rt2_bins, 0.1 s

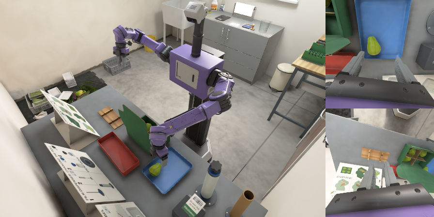R 414 -337 371, 20 9 -98, -42 91 0, 25. L 633 277 171, 0 0 -100, 18 98 0, 78. Base. Camera 986 694 1066, -48 -53 -70, -73 68 -1

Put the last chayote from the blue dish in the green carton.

0 128 128 128 128 128 128 187 130 124 119 128 128 128 44 128 128 128
